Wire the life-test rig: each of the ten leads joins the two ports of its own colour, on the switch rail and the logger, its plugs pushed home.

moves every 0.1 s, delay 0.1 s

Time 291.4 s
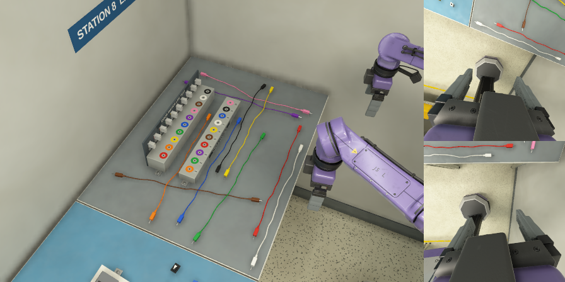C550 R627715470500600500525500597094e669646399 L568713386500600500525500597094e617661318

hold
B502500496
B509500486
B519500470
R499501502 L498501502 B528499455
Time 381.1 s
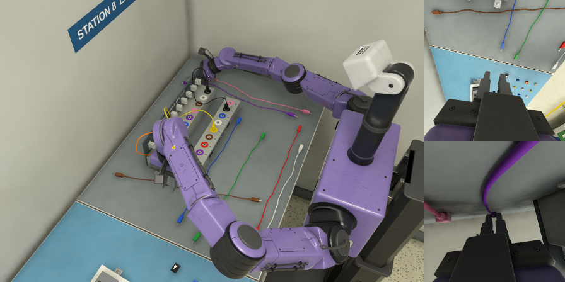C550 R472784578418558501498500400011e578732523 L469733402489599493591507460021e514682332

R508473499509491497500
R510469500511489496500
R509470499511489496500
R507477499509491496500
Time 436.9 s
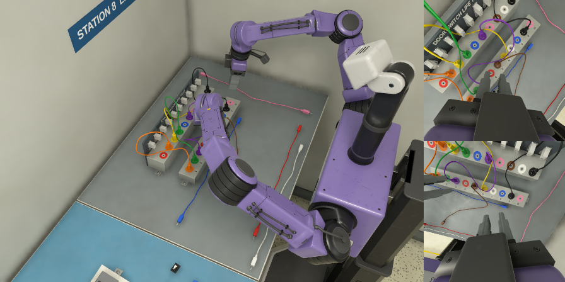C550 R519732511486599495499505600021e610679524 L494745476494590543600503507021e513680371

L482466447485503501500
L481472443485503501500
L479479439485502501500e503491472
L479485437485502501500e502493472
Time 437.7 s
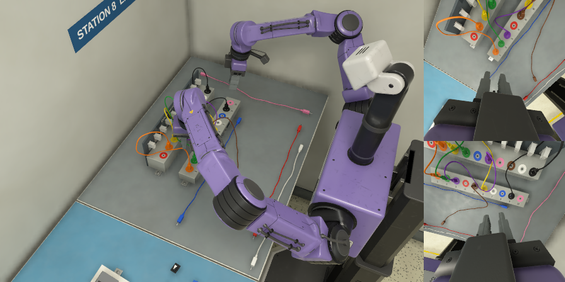C550 R519732511486599495499505600021e610679524 L481732436494599511600507499021e516673352

L476500434484502501500e502499476
L476502435484503501500e501501476
L478503439486502501500e501502478
L481503447487502501500e502502482
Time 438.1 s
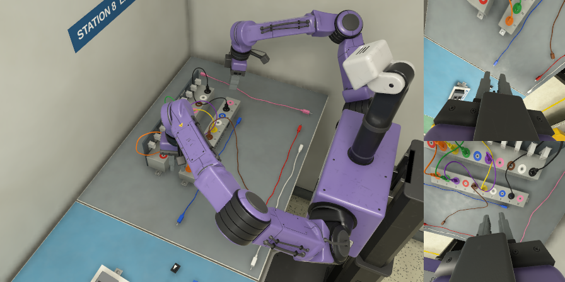C550 R519732511486599495499505600021e610679524 L474732416493600496600507495021e516673345

L486503459490501500500
L490502472493501500500
L495501486496500500500
L498501494
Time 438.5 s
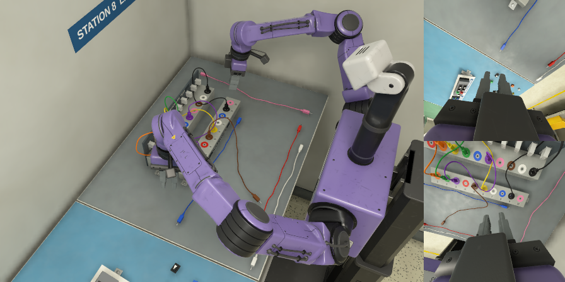C550 R519732511486599495499505600021e610679524 L469732403492599485600507493021e517674340

hold
hold
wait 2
R500500499500499500500
R498502497501495501500
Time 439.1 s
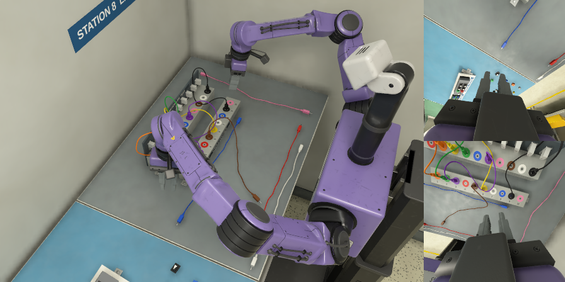C550 R519732511486599495499505600021e610679524 L469733402492598484600507493021e517674339

R496504493502490501500
R494507489504484502500
R492509484506478502500
R490512479507472503500e490499497
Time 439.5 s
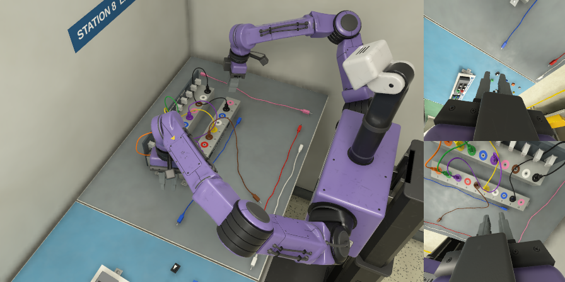C550 R517734509485599496486502599021e609679524 L469733402492598484600507493021e517674339

R488514475508466503500e487499496
R487516470509460504500e486499496
R487518465510455505500e484502496
R487520460511450505500e483503496
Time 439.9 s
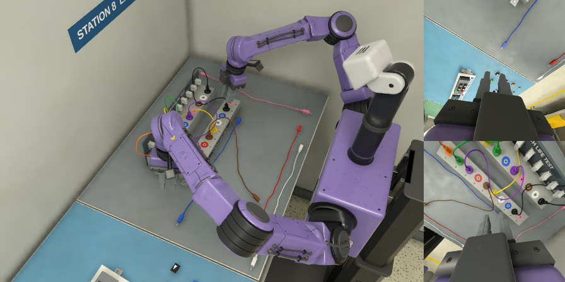C550 R513740498482598500442489581021e603679523 L469732402492598484600507493021e517674339

R488521455512445506500e481504496
R489522449512441506500e479504495
R491522444513437507500e479505495
R493523440513434508500e478507494
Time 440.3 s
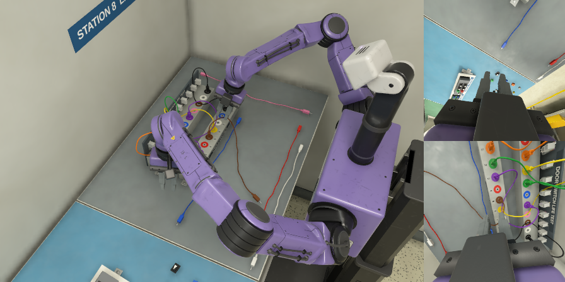C550 R509746484476597500408478533021e598680521 L469732402492598484600507493021e517674339

R497522436513432510500e478508494
R501521432512431511500e478509494
R506519429512430513500e478510494
R510517428512430515500e478512494
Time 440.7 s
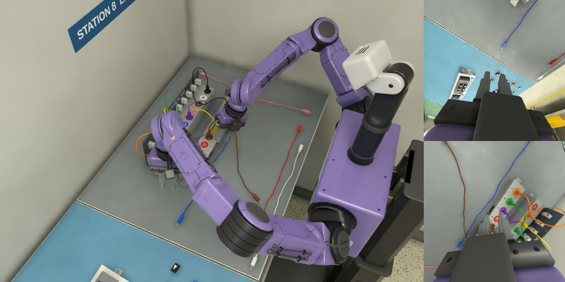C550 R508754462469595492417468454021e590683519 L469733402492598484600507493021e517674339

R515515428511431516500e479512494
R520512428510433518500e479513494
R524509430508435519500e480513493
R528505433506438520500e482513493
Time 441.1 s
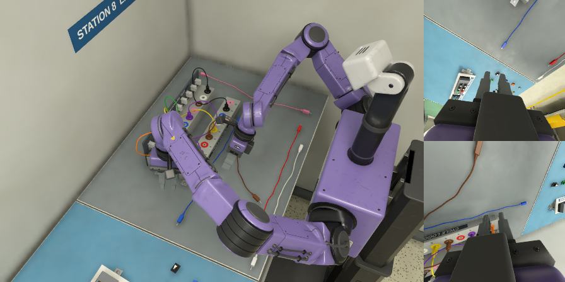C550 R515759435464589474494470405021e580687515 L469732402492598484600507493021e517674339

R530503438505442520500
R531500443504447520500
R531499448503453520500
R530497455501458519500
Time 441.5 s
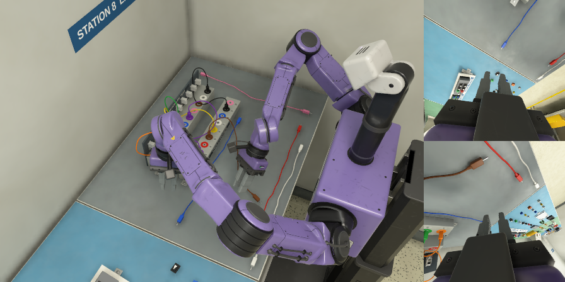C550 R524760416466584458553480418021e576690514 L469733402492598484600507493021e517674339

R528496461500464517500
R525495469499470514500
R521495475499477512500
R515497483499483509500
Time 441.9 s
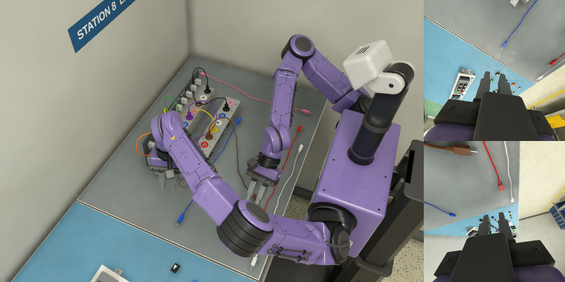C550 R533759403471578445585494447021e572694512 L469733402492598484600507493021e517674339

R510498489499489506500
R505499495
hold
hold
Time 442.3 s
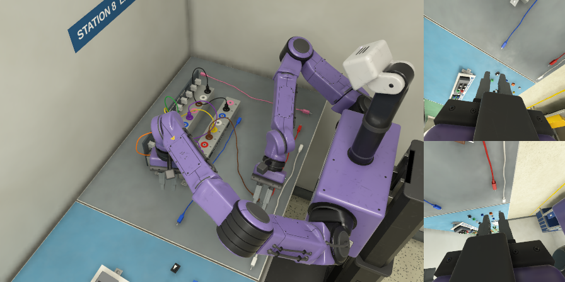C550 R536758400473575440591500459021e571696511 L469733402492598484600507493021e517674339

hold
R500497500
R500492500
R500484500
R500478500
R500473500
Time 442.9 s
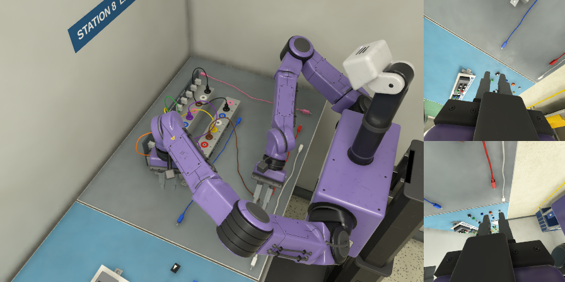C550 R536756400473575440591500459021e571695512 L469733402492598484600507493021e517674339

R500473500
R500477500
R500485500
R500492500
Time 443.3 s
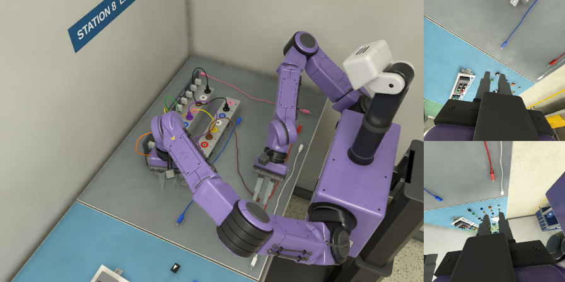C550 R536747400473575440591500458021e574691512 L469733402492598484600507493021e517674339

hold
R500499500
hold
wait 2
R500501501500502498500
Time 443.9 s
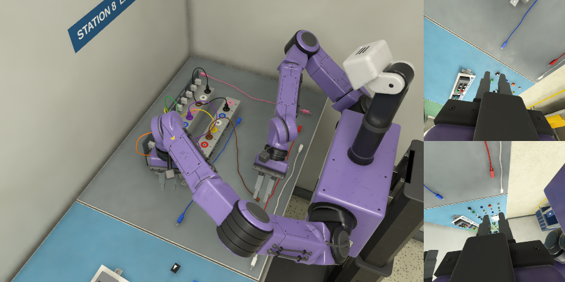C550 R536745400473575440591500459021e575690512 L469733402492598484600507493021e517674339

R500504502500505495500
R499507504500509491500
R499510506499513487500e499500499
R498512508499517483500e498501498
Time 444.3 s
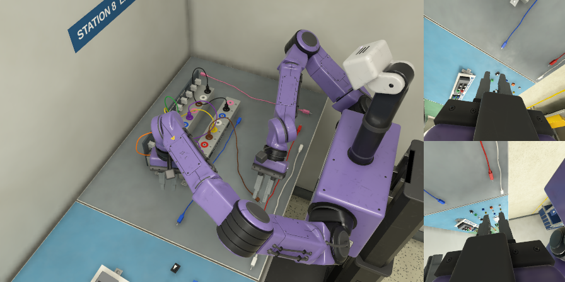C550 R536746400474577442588494453021e575690512 L469733402492598484600507493021e517674339

R499515510499521478500e497501498
R498517512500526475500e497498496
R499519514500530471500e497498495
R500520515501535469500e497497495
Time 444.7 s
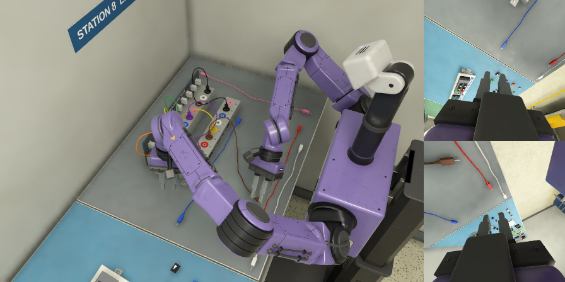C550 R536752405481583448564470429021e574690510 L469733402492598484600507493021e517674339

R501521517501539466500e497497495
R502521518502543465500e497496494
R503521519504547463500e497496493
R504521520506550461500e496496493 L500500500
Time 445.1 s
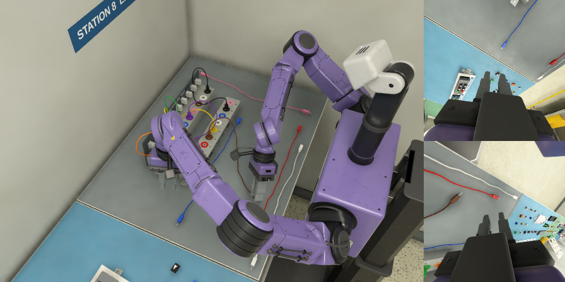C550 R536759410492589455515456411021e573689509 L469733402492598484600507493021e517674339

R505519520507553460500e496497492
R506517520509555460500e496496493
R507515520511557459500e496496492
R507513519513559459500e496496492
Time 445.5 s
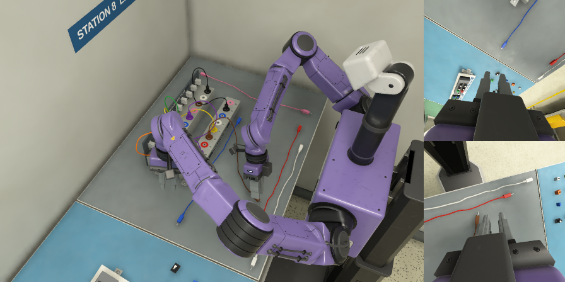C550 R538765417510592462443474422021e572688507 L469733402492598484600507493021e517674339

R507511518515560459500e496496492
R506508517517560459500e497496492
R504504516518560460500e497496492
R503502514520559460500e497495491
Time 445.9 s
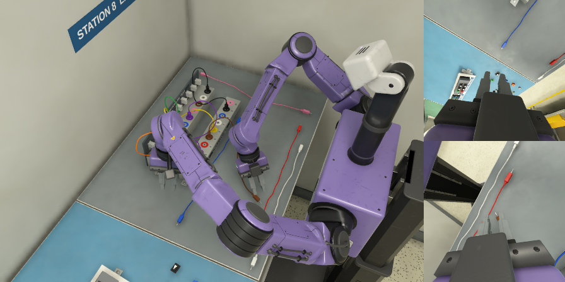C550 R540769423529589464405523481021e570687504 L469733402492598484600507493021e517674339

R501499512521558461500e497496492
R500497511521556461500e497496492
R498495509521553462500e497497492
R496493509521551463500e497496492
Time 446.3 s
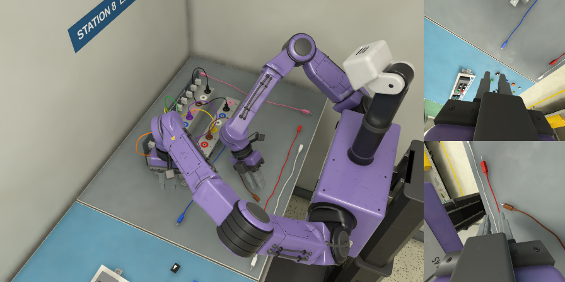C550 R540769427543581460436559550021e569685501 L469733402492598484600507493021e517674339

R494493508521548464500e497497492
R492492507520545466500e497497493
R491491506519542467500e498498494
R490490505517538469500e498498494
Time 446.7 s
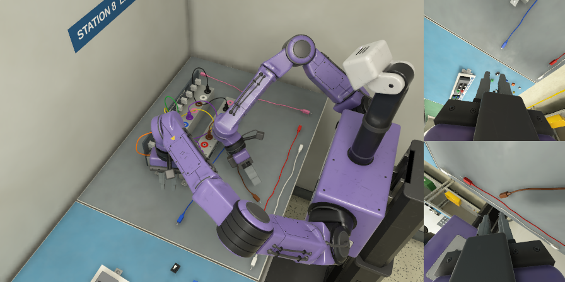C550 R538766430551571452502555583021e569684499 L469733402492598484600507493021e517674339

R489490504516535471500e498498494
R489490504514531473500
R490491504513528476500
R491492504511524479500
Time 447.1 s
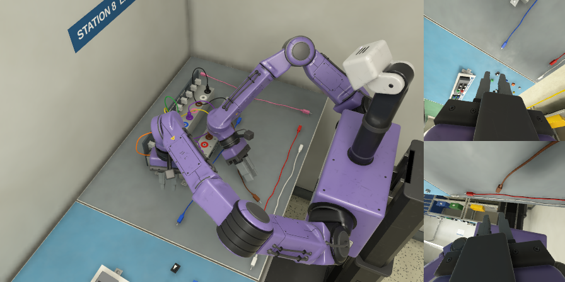C550 R534763431552563443551530580021e568683497 L469732402492598484600507493021e517674339

R491493503510520482500
R492493502508517484500
R493494502506513487500
R495496502504510491500
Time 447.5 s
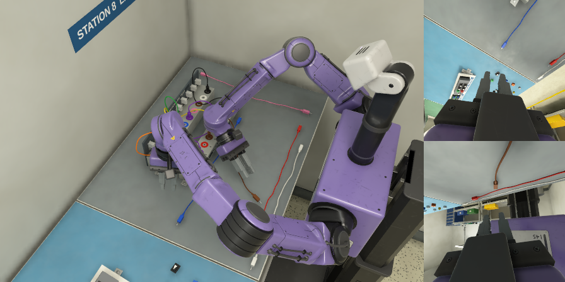C550 R531760432551559438574507567021e568682495 L469733402492598484600507493021e517674339

R497498501502506494500
R499499500501503497500
hold
hold
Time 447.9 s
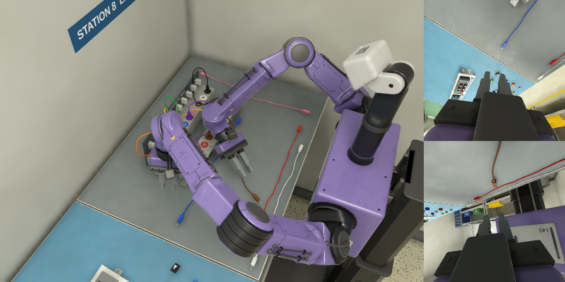C550 R530759433551557435579500562021e567682495 L469733402492598484600507493021e517674339

R502505499
R505511497
R509521495
R511529493
R513535491
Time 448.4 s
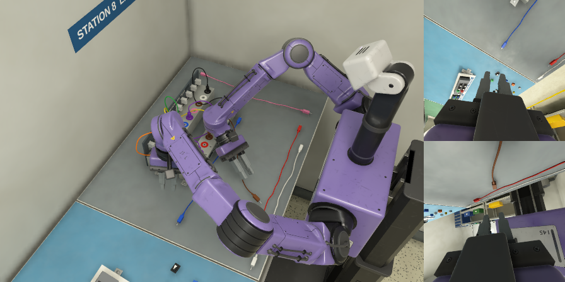C550 R531762432551557435579500562021e567683495 L469733402492598484600507493021e517674339

R514537491
R514536491
R513534491501500501500
R511529492
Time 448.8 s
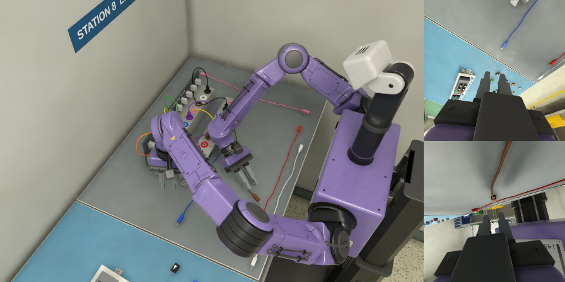C550 R536776428551557435579500562021e563689493 L469733402492598484600507493021e517674339

R508524493
R506517496
R504511497
R502505499
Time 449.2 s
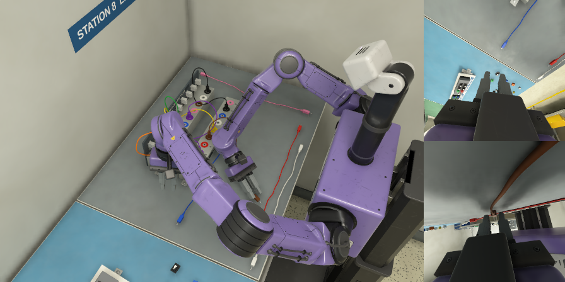C550 R539784426551558436578500562021e561691492 L469733402492598484600507493021e517674339

hold
R501501499500500500479
hold
hold
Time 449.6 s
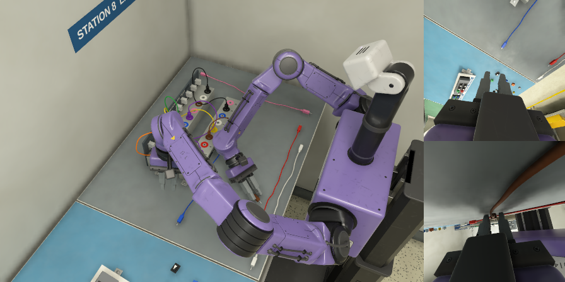C550 R539785426550558436579500562019e560692492 L469732402492598484600507493021e517674339

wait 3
R499496501500500501500
R498490503501499502500
R494477508502498505500
R491465513504496508500
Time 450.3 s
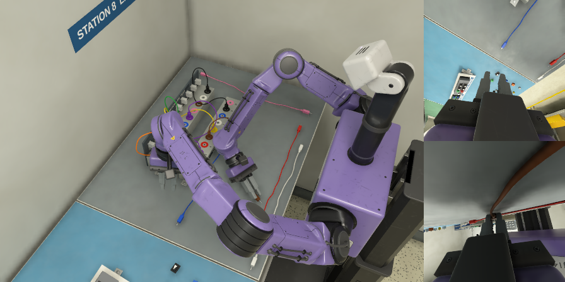C550 R539784426550558436578501562011e561691493 L469733402492598484600507493021e517674339

R487454519505494513500
R486448524507491515500
R483446529507490517500
R481447533508490518500
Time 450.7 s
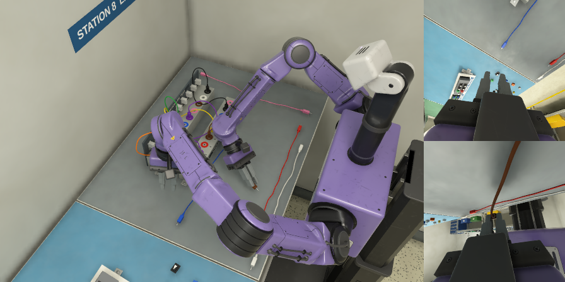C550 R535770432545568443574507567011e569679493 L469733402492598484600507493021e517674339

R479451537508490518500
R478454540508490519500
R477458543509490519500
R476461545509490519500
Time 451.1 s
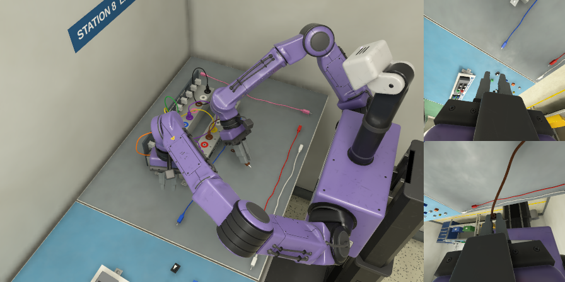C550 R528752444535582454563515576011e580668493 L469733402492598484600507493021e517674339

R475465548509490519500
R475469550508490519500
R474473552509490519500
R474477553509490519500
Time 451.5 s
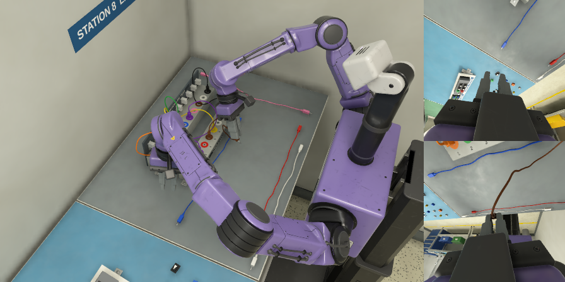C550 R520740460519592466549520585011e588664494 L469733402492598484600507493021e517674339

R474481553509490519500e513501515
R474485554509490519500
R474489555509490519500
R474493556509490519500
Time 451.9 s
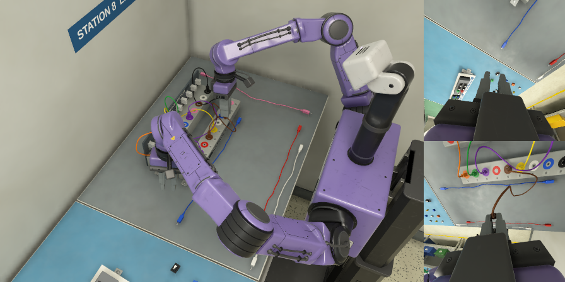C550 R511733479501597477534521592011e592663499 L469732402492598484600507493021e517674339

R474498556508490520500
R474502556508490520500
R475508555508490520500
R476513555509490520500
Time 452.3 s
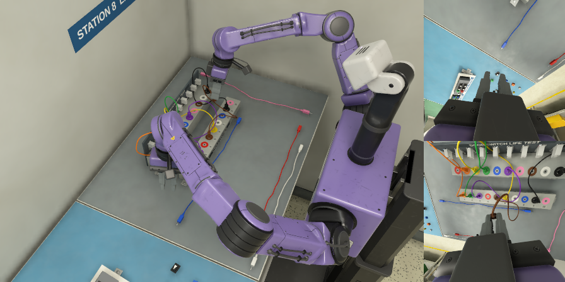C550 R502731498481597485518518597011e596666506 L469733402492598484600507493021e517674339

R477520553509490520500e508521528
R478527550509491520500e508525529
R480535545508491519500
R483541539508491518500
